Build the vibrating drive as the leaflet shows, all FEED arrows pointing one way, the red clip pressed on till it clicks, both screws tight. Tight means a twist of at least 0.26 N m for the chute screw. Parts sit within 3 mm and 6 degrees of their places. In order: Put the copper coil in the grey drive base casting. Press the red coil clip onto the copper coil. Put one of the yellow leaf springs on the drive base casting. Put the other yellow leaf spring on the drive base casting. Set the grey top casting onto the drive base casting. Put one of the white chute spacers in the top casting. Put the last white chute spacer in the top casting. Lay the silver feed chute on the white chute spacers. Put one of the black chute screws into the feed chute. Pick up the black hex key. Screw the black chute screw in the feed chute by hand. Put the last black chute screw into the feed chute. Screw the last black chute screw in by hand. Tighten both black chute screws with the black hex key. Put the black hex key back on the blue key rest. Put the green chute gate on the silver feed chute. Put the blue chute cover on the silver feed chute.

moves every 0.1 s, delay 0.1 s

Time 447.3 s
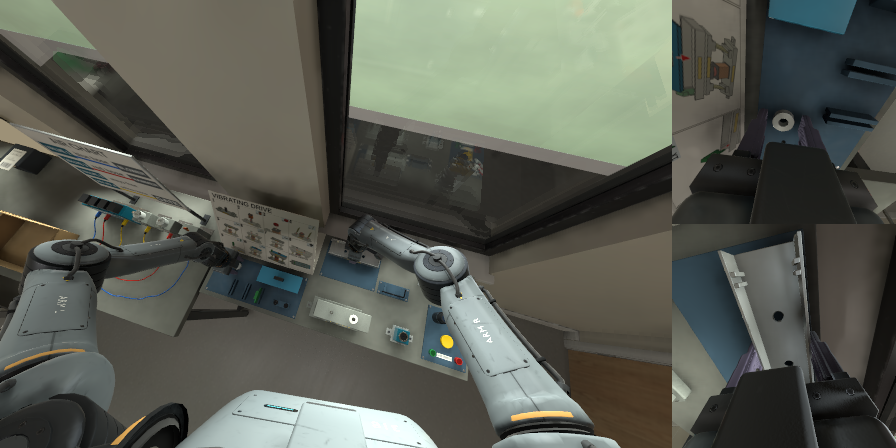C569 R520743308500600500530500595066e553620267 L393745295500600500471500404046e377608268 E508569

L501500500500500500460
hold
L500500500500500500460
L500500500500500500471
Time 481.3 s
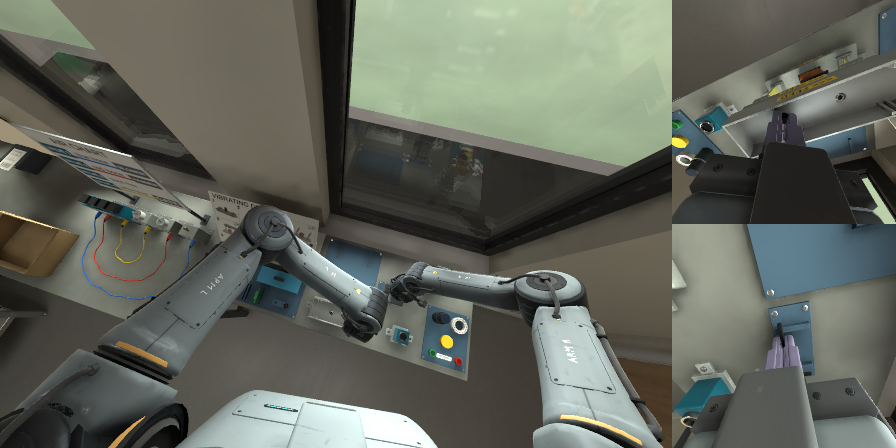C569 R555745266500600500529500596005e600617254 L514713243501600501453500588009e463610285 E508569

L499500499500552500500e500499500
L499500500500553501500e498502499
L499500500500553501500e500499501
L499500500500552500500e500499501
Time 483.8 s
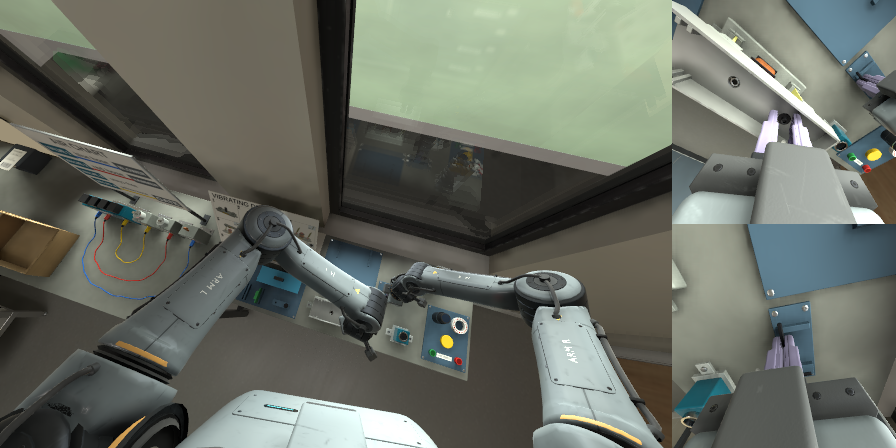C569 R555745266500600500529500596005e600617254 L514713243501600500591499540020e461612285 E508569

L500500500500448500500
L500500500500447500500
L500500500500447500500
L500500500500448500500e495507497
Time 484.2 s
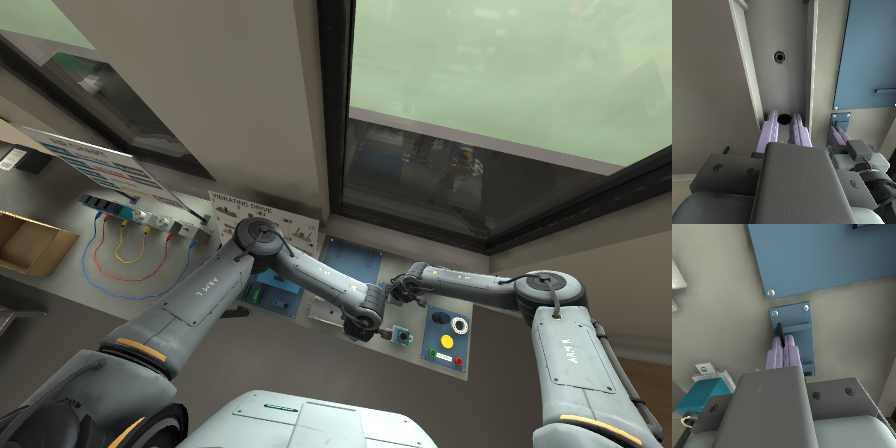C569 R554745266500600500529500596005e600617254 L514713243500600500534500594020e456620281 E508569

L500500500500448500500e500499501
L501500500500448500500e499501500
L501500500500448500500e500500500
L500500500500447500500e499501500
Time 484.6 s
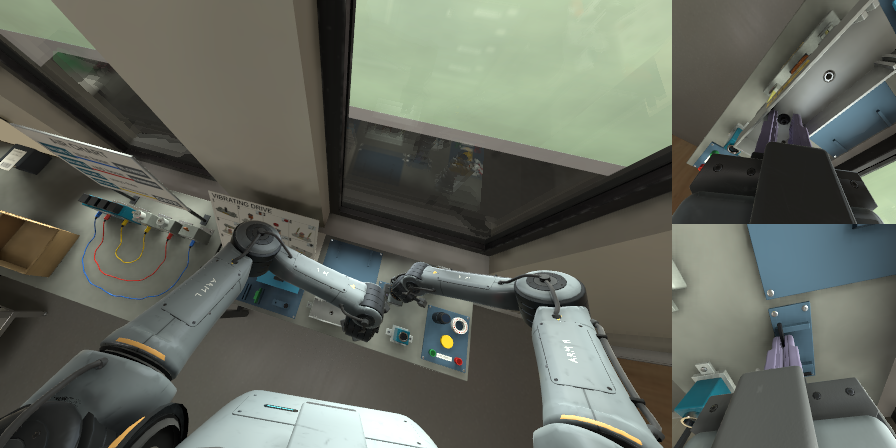C569 R555745266500600500529500596005e600617254 L514713243500600500456500590020e456620281 E508569

L500500500500447500500e499500500
L499500499500448500500e500499501
L500500500500448500500e499501500
L500500500500448500500e500500500
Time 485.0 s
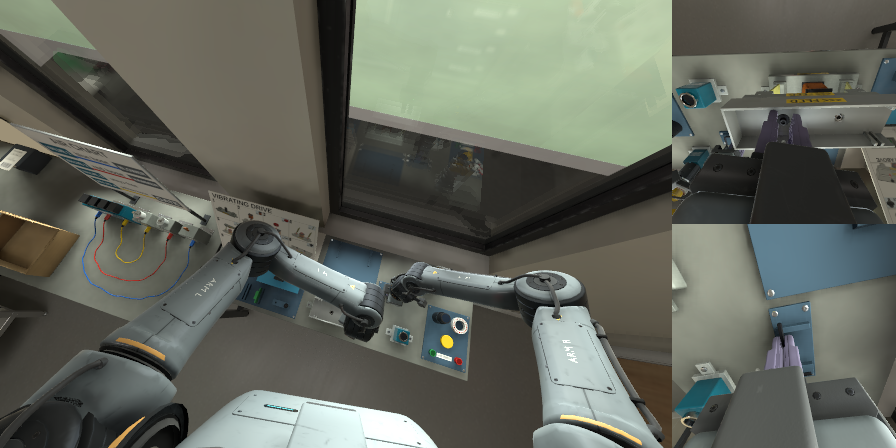C569 R554745266500600500529500596005e600617254 L514713243500600500405500530020e455620281 E508569

L500500500500448500500e502497501
L501500500500447500500e500500500
L500500500500447500500e500500501
L499500500500448500500e499501500
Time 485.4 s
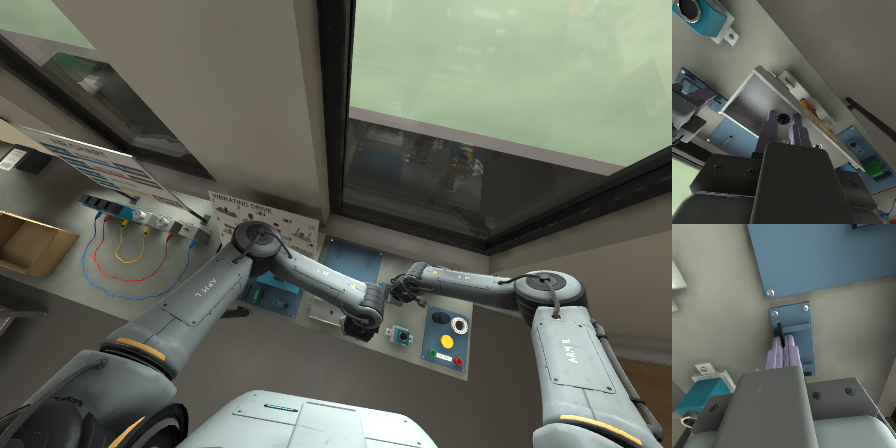C569 R554745266500600500529500596005e600617254 L514713243500600500412500452020e456620281 E508569

L500500500500448500500e499500500
L500500500499447500500e500499500
L500500500499447500500e499501500
L500500500500447500500e500500500
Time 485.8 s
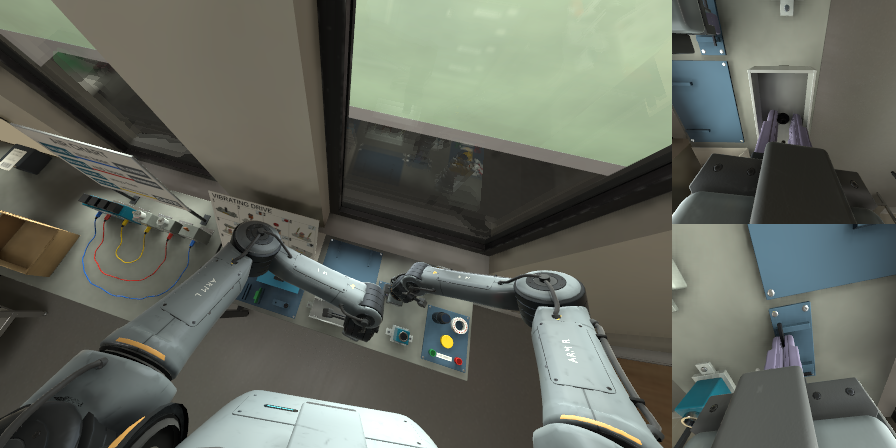C569 R554745266500600500529500596005e600617254 L514713243500600500474500404020e455620281 E508569

L500500499500448500500e500501499
L501500500500448500500e500501500
L500500500500451500500
L500500500500470500500
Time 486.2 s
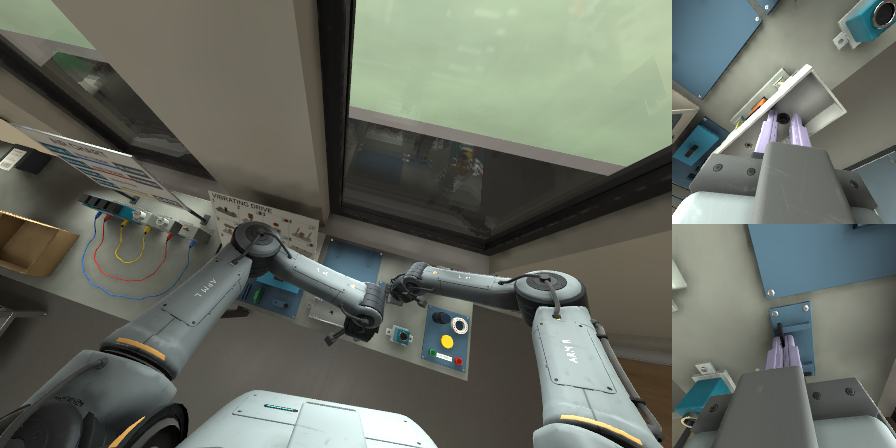C569 R555745266500600500529500596005e600617254 L514713243500600500549500413020e455622280 E508569

L500500500500489500500
hold
hold
L499500500500501500480e500497502
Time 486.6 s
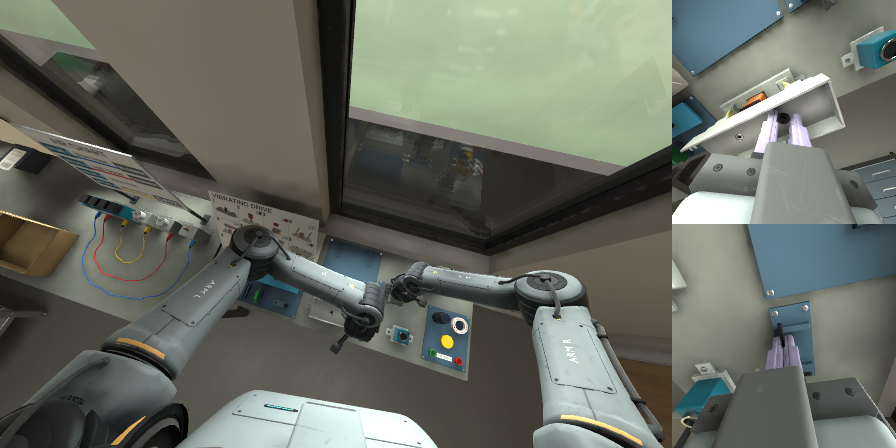C569 R555745266500600500529500596005e600617254 L514713243500600500557500418020e454623280 E508569

Le500497502
hold
L500500500500504500500
L500500500500522500500
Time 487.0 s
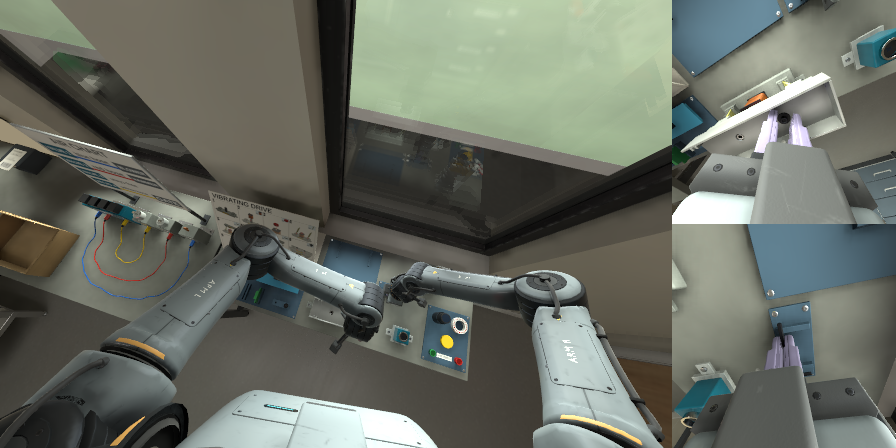C569 R554745266500600500529500596005e600617254 L514713243500600500555500416013e454622280 E508569

L500500500500542500500
L500500501500551500500e512482509
L500501500500552500500
L500500500500552500500
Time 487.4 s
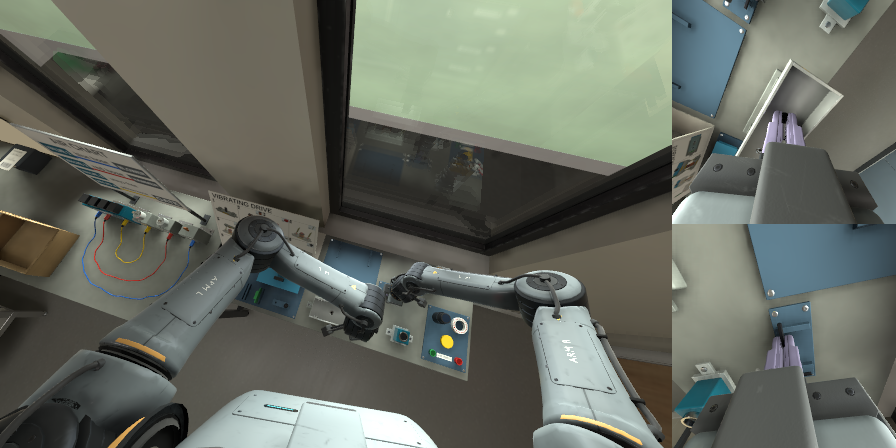C569 R555745266500600500529500596005e600617254 L514713243501600500487500401008e459615284 E508569

L500500500500552500500e515480506
L500501500500552500500e510488503
L499501499501553500500e504495501
L499500499501553500500e501499500
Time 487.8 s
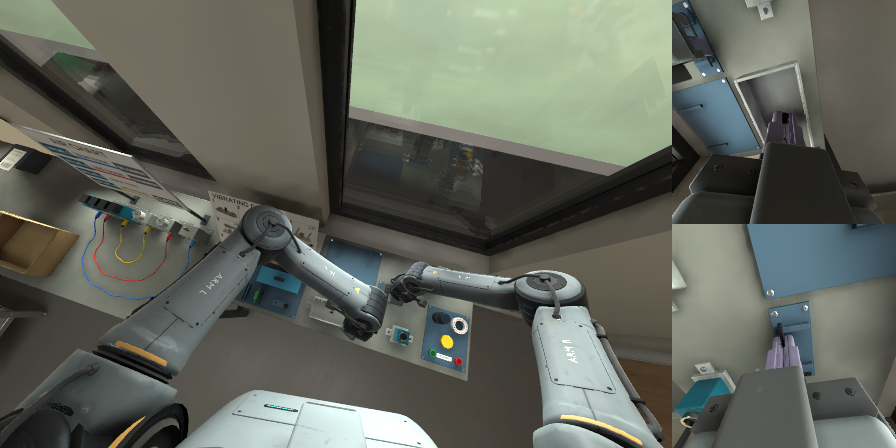C569 R555745266500600500529500596005e600617253 L514713243501600500419501441008e463610285 E508569

L499501499500553500500e498503499
L499501499500552500500e500500500
L499501499500552500500e501499500
L499501499500553501500e499503499
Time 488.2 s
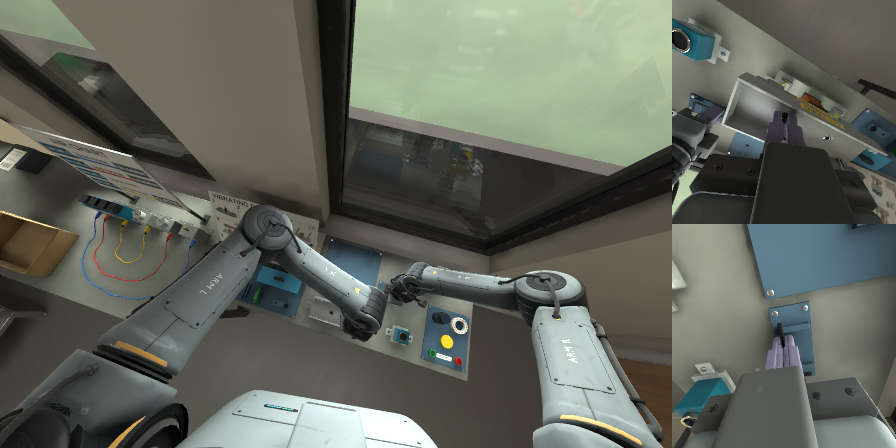C569 R555745266500600500529500596005e600617253 L514713243501600500401501517008e463609285 E508569

L499501499500552500500e500501500
L498501499500552500500e501499500
L498501499500553500500e498503499
L498501499501553500500e500501499
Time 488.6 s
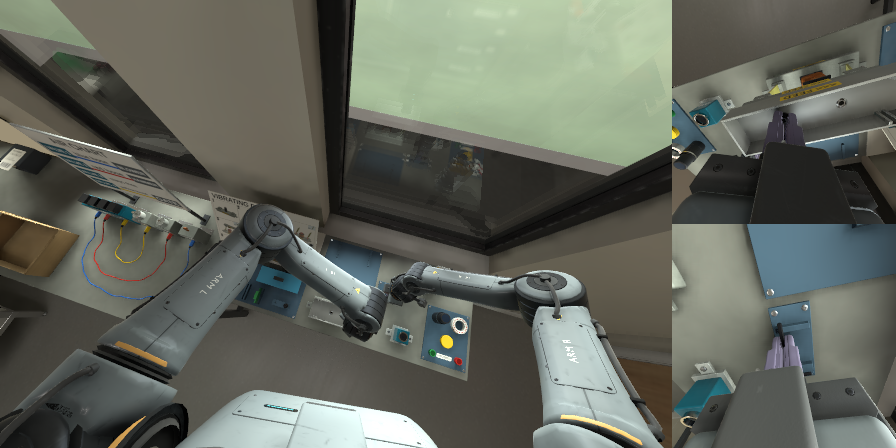C569 R555745266500600500529500596005e600617254 L514713243501600500444501583008e463609285 E508569

L498501499501552500500e501499500
L498501500500553501500e499502499
L498501500500553501500e497505499
L498501500500552501500e500500500
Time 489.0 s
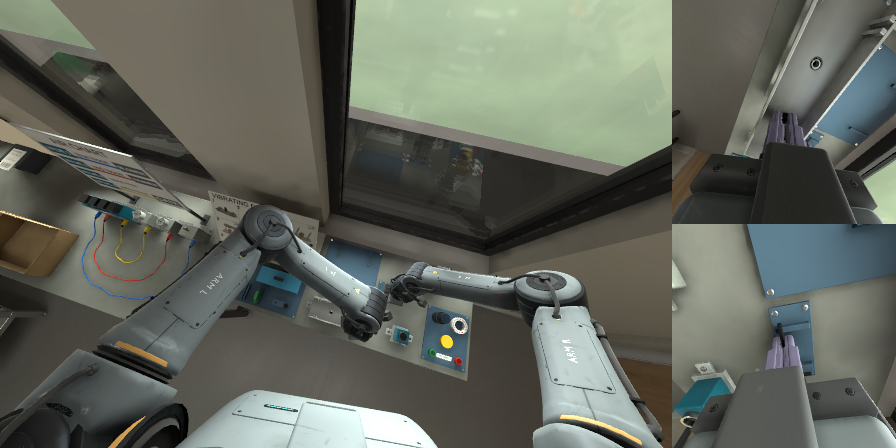C569 R555745266500600500529500596005e600617254 L514713243501600500521500598008e463610285 E508569

L498501500501552501500e501500500
L498501500501553500500e499502499
L498501501500553500500e500499500
L498501501500552501500e500500500
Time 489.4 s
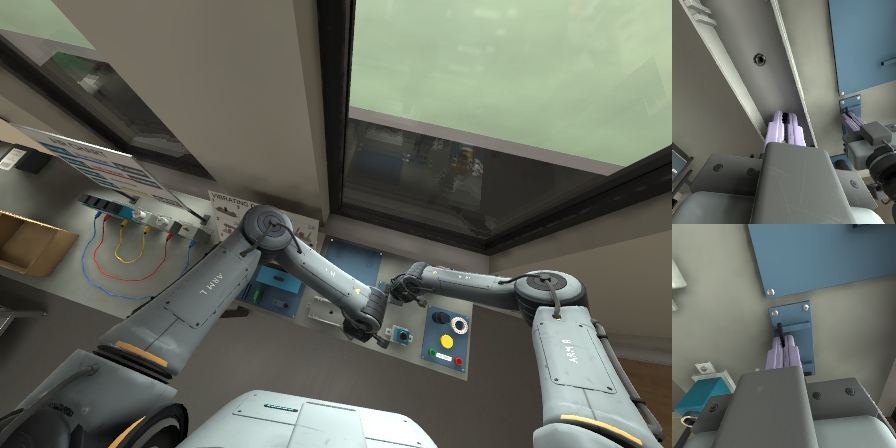C569 R555745266500600500529500596005e600617254 L514713243501600500585499553008e463609285 E508569

L498501501501549501500
L498501501501530500500e504496501
L499501501500510500500
hold
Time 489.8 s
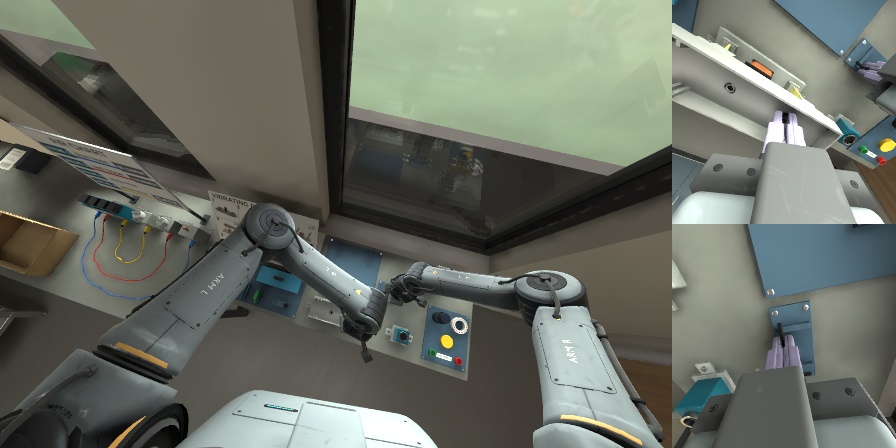C569 R555745266500600500529500596005e600617254 L514713243501600500600499508008e464608286 E508569

hold
L499501501501500501512
hold
L499501501500500500500
hold
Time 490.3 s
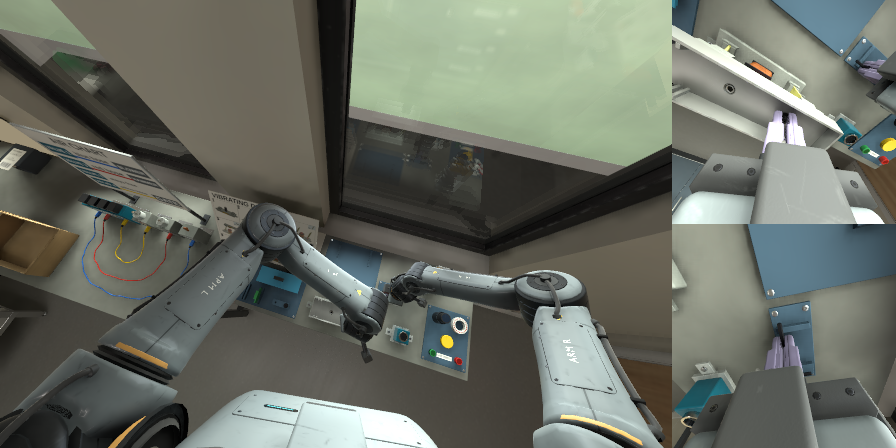C569 R555745266500600500529500596005e600617254 L514713243500600500600500508010e464608286 E508569

hold
hold
hold
hold
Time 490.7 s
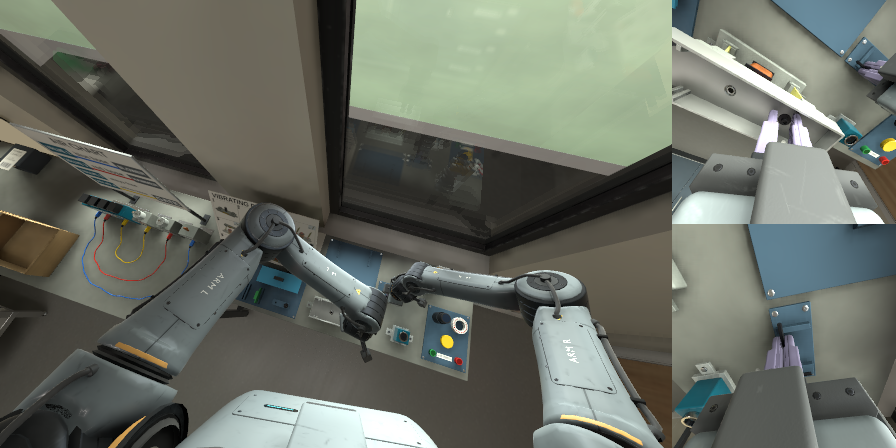C569 R555745266500600500529500596005e600617254 L514713243501600500600499508020e464608286 E508569

L500500500500496500500
L500500500500477500500
L500500500500458500500
L500500500500449500500
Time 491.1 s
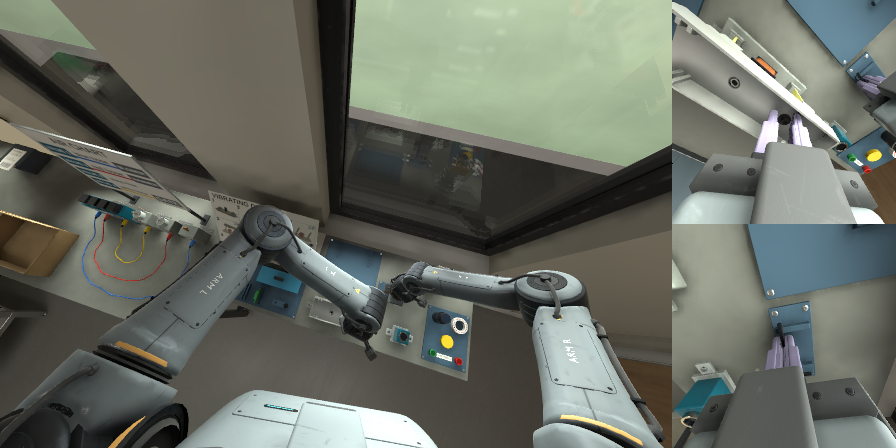C569 R555745266500600500529500596005e600617254 L514713243500600500592500540020e462611285 E508569

L500500500500447500500
L500500500500448500500
L500500500500448500500
L500500500500448500500e493509495
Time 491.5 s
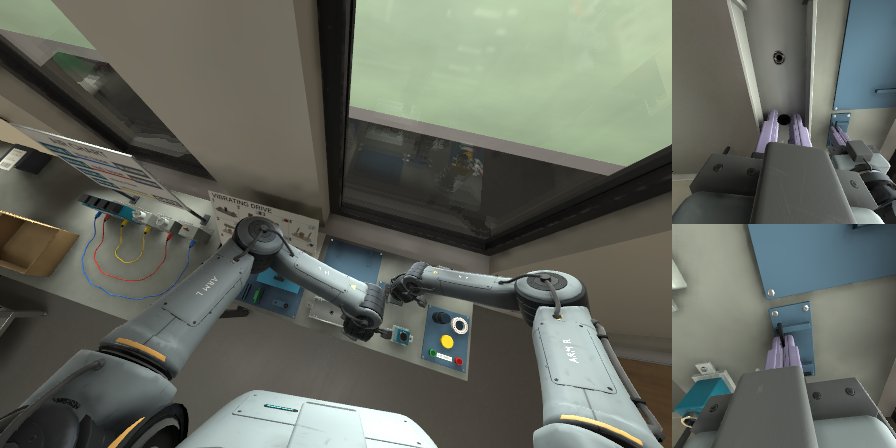C569 R555745266500600500529500596005e600617254 L514713243500600500534500594020e456619282 E508569

L500501500500447500500e496504498
L500500500500447500500e499502499
L500500499500448500500e500500500
L500500500500448500500e501499501
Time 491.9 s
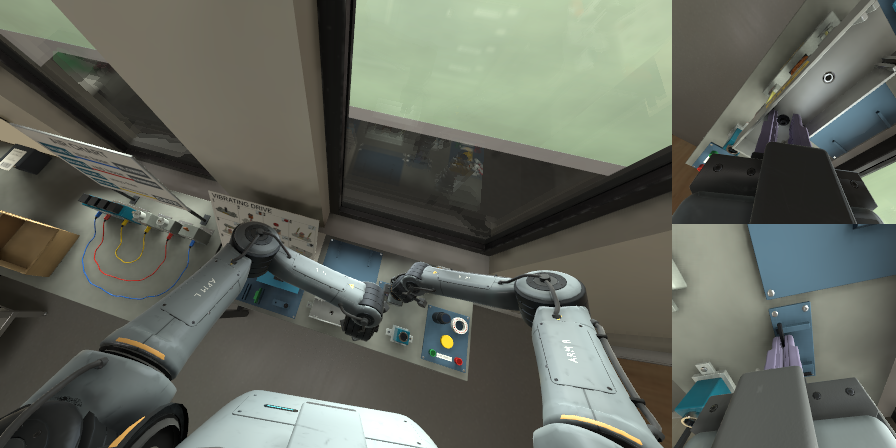C569 R554745266500600500529500596005e600617254 L514713243500600500456500590020e455621281 E508569

L500500500500447500500e501498501
L500500500500448500500e501498501
L500500500500448500500e499501499
L500500500500447500500e500501500
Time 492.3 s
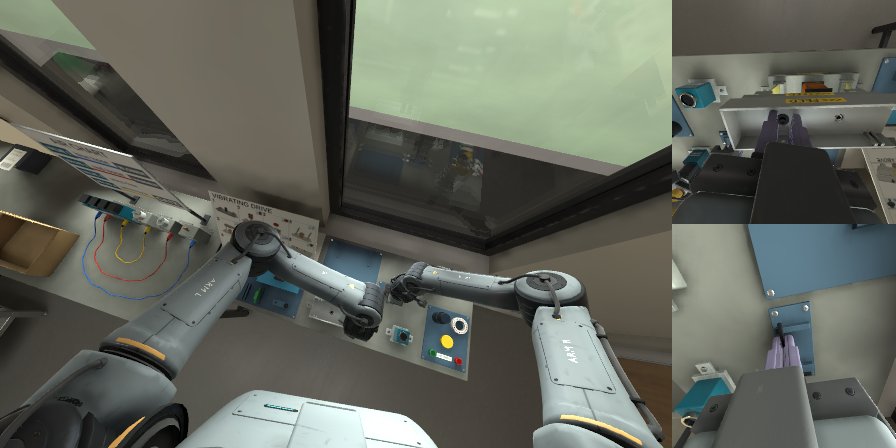C569 R555745266500600500529500596005e600617254 L514713243500600500405500531020e455620281 E508569

L500500500500447500500e499501500
L500500500500448500500e500501500
L500500499500448500500e500499500
L500500500500448500500e499501499
